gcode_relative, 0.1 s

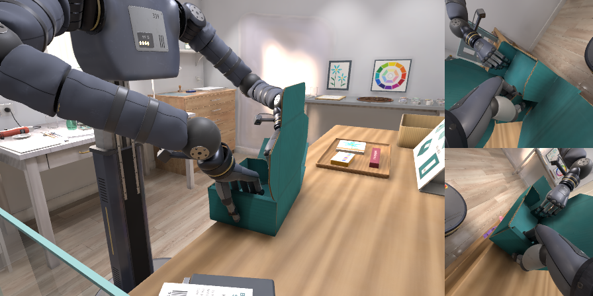R 484 -130 881, 20 2 -98, -12 99 -1, 7, tips 16 40 123, 22 62 125, 4 62 126, -12 62 121, -28 60 110. L 492 95 889, 31 -3 -95, 7 100 -1, 0, tips 19 -44 122, 21 -57 126, 4 -51 124, -12 -46 120, -28 -51 110. Base. Camera 755 -584 1195, -54 79 -29, 83 56 -2

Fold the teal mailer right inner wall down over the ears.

T1 G91 G1 X-5.4 Y0.1 Z-0.3 A-0.2 B-0.2 C-1.3 S0.0
T2 G91 G1 X0.0 Y0.0 Z0.0 A-0.1 B0.2 C-1.4 S0.0
